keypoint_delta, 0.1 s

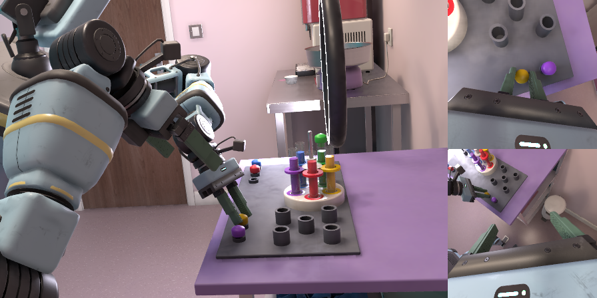R -76 204 740, 48 79 39, 63 0 -77, 110. L -9 445 1065, 42 85 -30, -58 0 -81, 27. Camera 482, -3 26 96, 99 11 0

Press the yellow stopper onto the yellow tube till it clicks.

R500500500 L500494500506500508496500493
